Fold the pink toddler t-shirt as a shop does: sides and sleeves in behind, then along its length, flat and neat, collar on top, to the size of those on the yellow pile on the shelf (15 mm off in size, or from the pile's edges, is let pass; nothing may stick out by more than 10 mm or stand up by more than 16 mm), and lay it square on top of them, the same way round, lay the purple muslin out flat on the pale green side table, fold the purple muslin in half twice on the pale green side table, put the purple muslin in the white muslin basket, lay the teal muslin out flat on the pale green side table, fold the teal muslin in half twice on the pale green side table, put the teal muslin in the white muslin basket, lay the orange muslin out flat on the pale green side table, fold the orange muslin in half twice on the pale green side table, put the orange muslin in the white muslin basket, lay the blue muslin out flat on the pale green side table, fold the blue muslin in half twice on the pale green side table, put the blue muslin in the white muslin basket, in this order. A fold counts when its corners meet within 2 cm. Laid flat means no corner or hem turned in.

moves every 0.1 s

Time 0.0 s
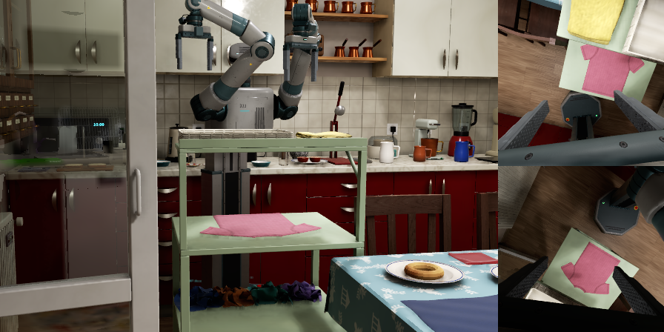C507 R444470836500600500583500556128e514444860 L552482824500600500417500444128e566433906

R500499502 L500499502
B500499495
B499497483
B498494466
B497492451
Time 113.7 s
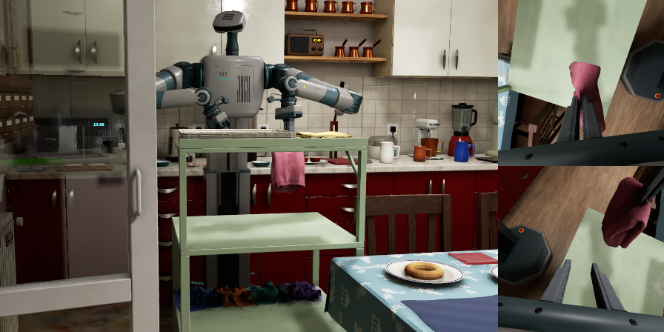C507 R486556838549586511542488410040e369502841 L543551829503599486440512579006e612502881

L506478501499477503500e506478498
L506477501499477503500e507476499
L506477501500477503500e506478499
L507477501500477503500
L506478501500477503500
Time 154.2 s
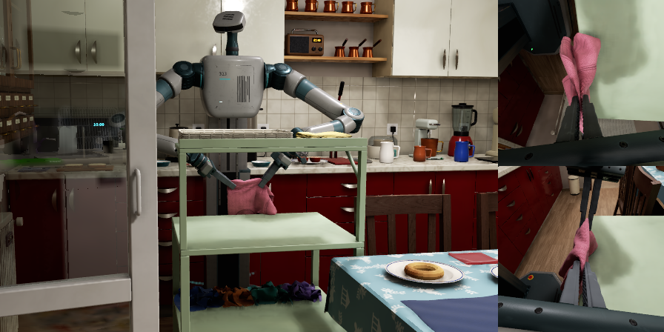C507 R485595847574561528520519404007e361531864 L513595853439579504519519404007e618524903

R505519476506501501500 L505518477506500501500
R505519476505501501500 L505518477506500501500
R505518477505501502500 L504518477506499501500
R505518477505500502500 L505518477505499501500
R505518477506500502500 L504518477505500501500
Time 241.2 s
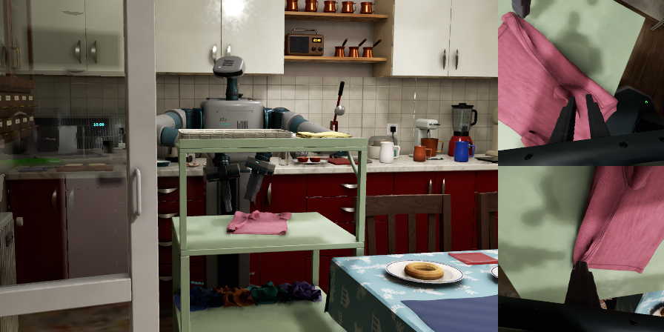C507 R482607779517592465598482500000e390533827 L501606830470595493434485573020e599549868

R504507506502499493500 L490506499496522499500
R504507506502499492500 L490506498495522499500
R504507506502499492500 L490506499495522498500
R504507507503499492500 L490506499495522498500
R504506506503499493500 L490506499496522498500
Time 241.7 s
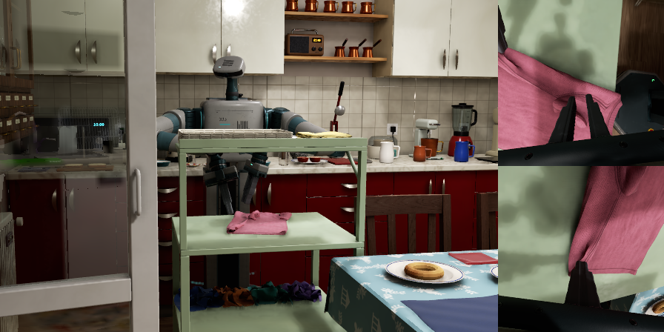C507 R483611781527591468596471501000e385537829 L497608829471596496460491591020e594549865

R503507506503500493500 L491506499496522498500
R504507506503500493500 L491506499496522498500
R504507507502500493500 L491505499496522498500
R504506507502499493500 L490505499496522498500
R504507507502499493500 L490506499496522498500
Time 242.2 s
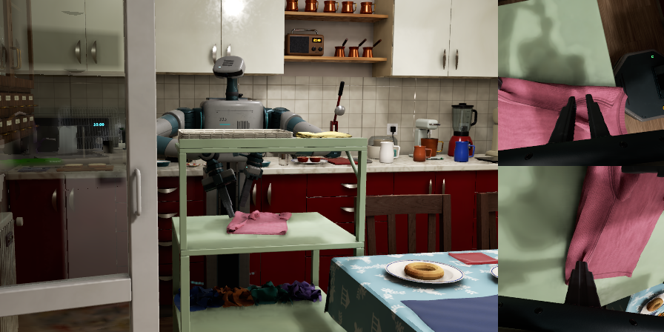C507 R485614784536589472593462500000e382541831 L493611828473596500489497599020e589549862

R504507506503499493500 L491507499496521499500
R503510505 L495511499497515499500
R502512503 L498514500498509500500
R502513502 L501518501e498508501
R501514501 L502519501
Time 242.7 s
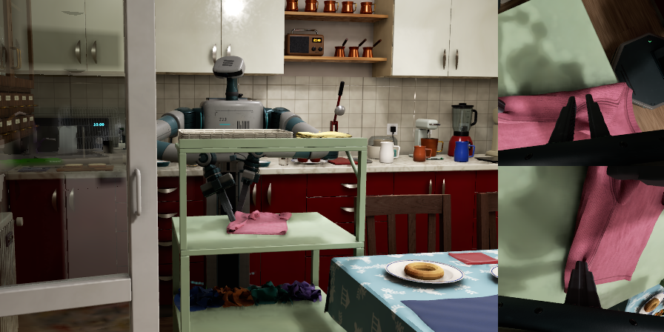C507 R486618785541588474591458500000e380545833 L491617828474597502507500600020e586551860

R501514501 L503520501
R500513501 L502518501
R500509501 L502513502
R500505501
hold
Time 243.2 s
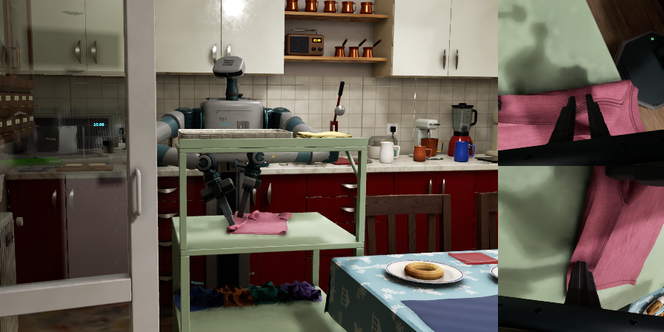C507 R486623785541588474591458500000e380548833 L492623828474597502506500600020e586554862

hold
hold
L506499500
L512500499
L518500499
L520500499500499500500
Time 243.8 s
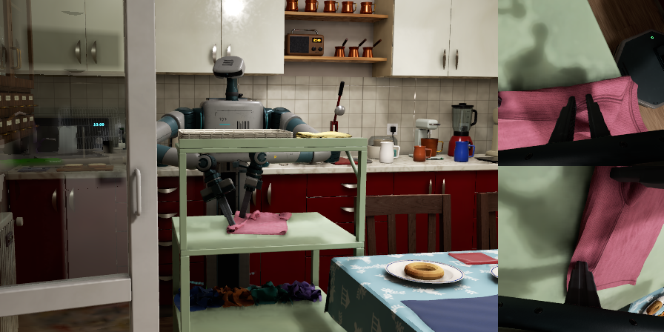C507 R486623785541588474591458500000e380548833 L494623827474597502506500600020e588554863

L521500499
L520500498
L521499497
L521499497
L521499497
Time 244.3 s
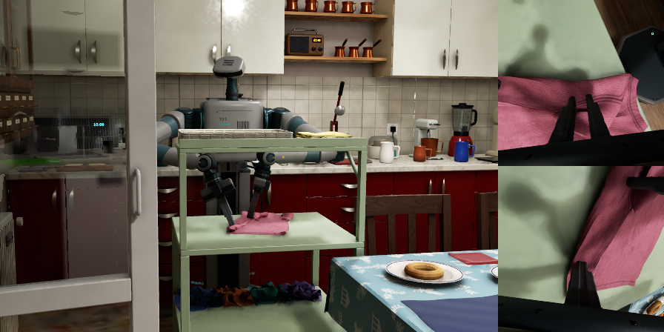C507 R486623785541588474591458500000e380548833 L503623826474597502505500600020e594554866

L521499497
L521499498
L521499498
L516500499
hold
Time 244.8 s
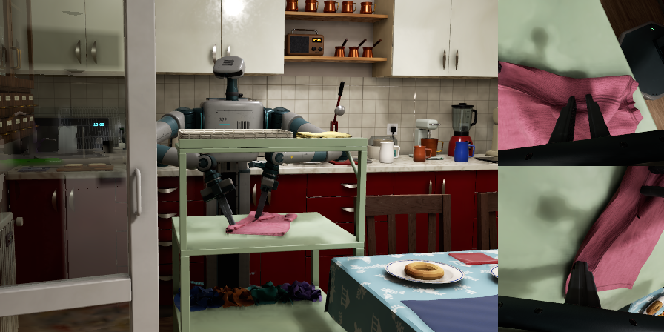C507 R486623785541588474591458500000e380548833 L511623825474597502505500600020e600553870

hold
R500500501
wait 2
L498500501
L496500502
L491500503
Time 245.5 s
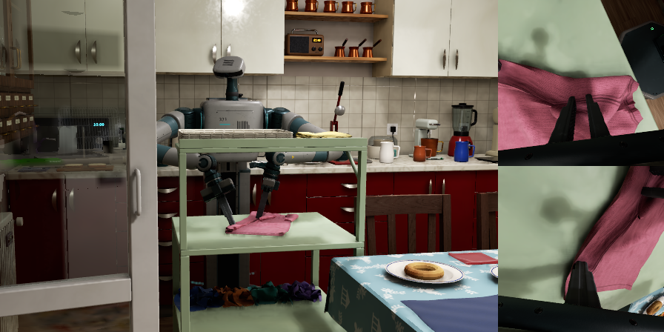C507 R486623785541588474591458500000e380548833 L511623825474597502505500600020e600553870

L487500505
L483500505
L482500505
L482500505e487499491
L483500505
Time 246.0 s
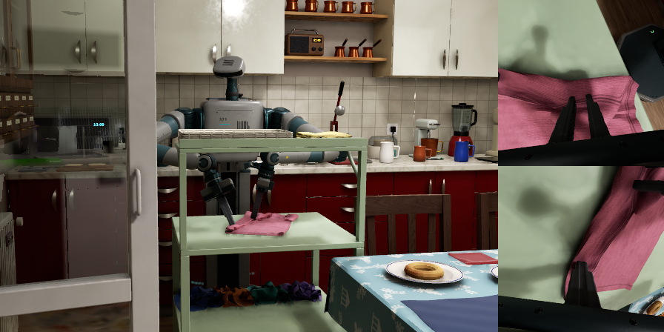C507 R486623785541588474591458500000e380548833 L505623826474597502505500600020e596554867

L482499505
L482499505
L483499505
L483500504
L483500503
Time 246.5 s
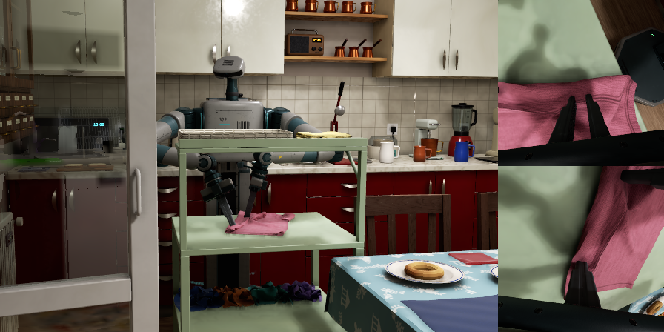C507 R486623785541588474591458500000e380548833 L498623828474597502505500600020e591554864

L483500502
L483500502
L483500502
L488500502
hold
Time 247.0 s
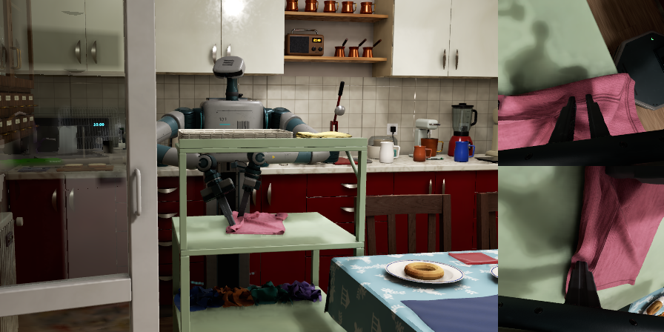C507 R486623785541588474591458500000e380548833 L491623828474597502505500600020e586555862

hold
L500499501
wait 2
R499500498
R499500496
R498500493
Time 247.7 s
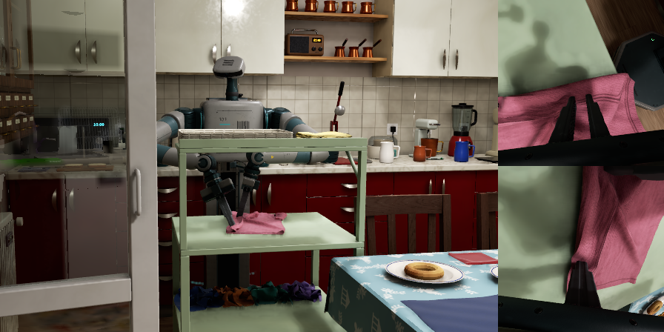C507 R485623784541588474591458499000e380548833 L491623829474597502505500600020e586555861

R498501493
R497501492499500500500
R497501493
R498501495
hold
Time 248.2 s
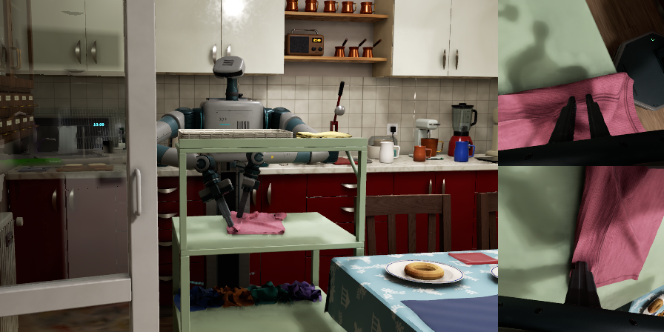C507 R484623781541587474591457500000e380548833 L491623828474597502505500600020e586555862

hold
R500501500
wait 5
L502483501500501500492
L506468501500500499500
L519462495500497497494
L533468490500493493500
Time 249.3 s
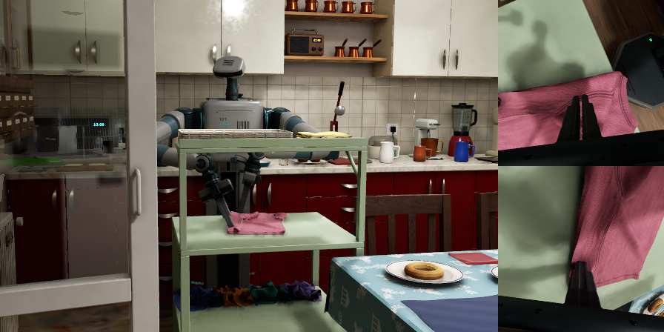C507 R484623781541587474590457500000e380548833 L493616828475597501505500600005e587551861

L543475485501490491497
L547479483501488489500
L545486483501487490500
L541491485501486490500
L538497486501486491500e507487502
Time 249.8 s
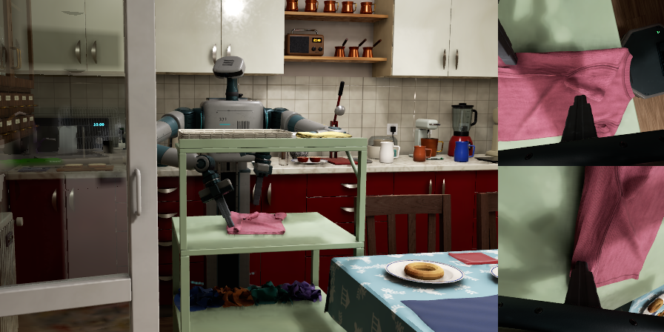C507 R484623781541587474591457500000e380548833 L510609822488599500489499599000e593542862

L537498487501486491500
L536499487501486491500
L534499488501486492500
L525499491500490494500
hold
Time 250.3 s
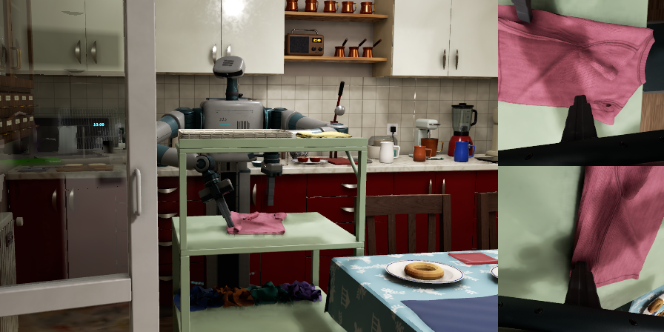C507 R484623781541587474591457500000e380548833 L524608816499600500470500595000e595538863

hold
hold
hold
L502511493
L503523485500499500500
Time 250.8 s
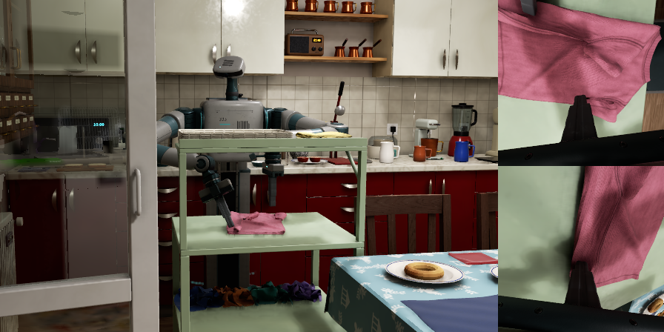C507 R484623781541587474591458500000e380548833 L525610815500600499469501595000e595538863

L505533479501499500500
L505535478
L504528484
L502519491
L501512496
